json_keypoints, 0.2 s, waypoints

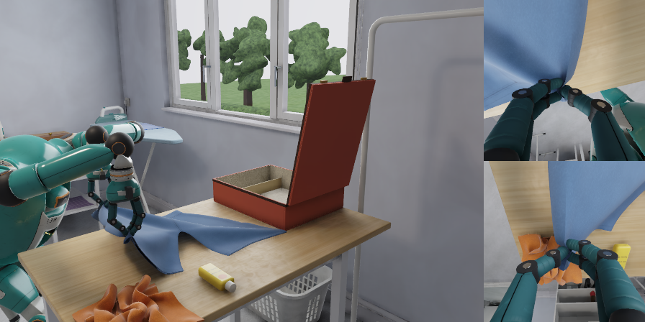R 587 -415 175, 0 -2 -100, 70 72 -2, 0, tips 0 -2 144, 12 10 146, -12 11 145. L 392 -133 147, -1 0 -100, -89 -46 1, 0, tips 0 2 144, 12 -10 147, -12 -11 145. Base. Camera 1004 -1391 624, -10 96 -25, 100 10 -1
{"right": {"points": [587.2, -413.0, 294.6, 579.7, -422.4, 174.8, 593.7, -408.0, 174.5], "thumb": [0.0, -2.4, 144.1], "index": [11.5, 10.1, 145.9], "middle": [-11.5, 10.7, 145.4]}, "left": {"points": [393.1, -133.1, 266.7, 383.2, -138.0, 146.8, 400.9, -128.7, 146.6], "thumb": [0.0, 2.3, 144.4], "index": [11.5, -10.4, 147.0], "middle": [-11.5, -10.7, 145.0]}, "base": [0.0, 0.0, 0.000]}

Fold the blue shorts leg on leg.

{"right": {"points": [602.3, -390.6, 308.9, 593.3, -405.2, 189.8, 607.2, -390.8, 188.6], "thumb": [0.0, 21.6, 127.8], "index": [11.5, -11.0, 135.6], "middle": [-11.5, -8.6, 136.0]}, "left": {"points": [400.5, -125.8, 273.2, 387.2, -134.8, 153.9, 404.7, -125.2, 152.9], "thumb": [0.0, -22.4, 127.9], "index": [11.5, 14.2, 135.3], "middle": [-11.5, 6.8, 136.7]}}
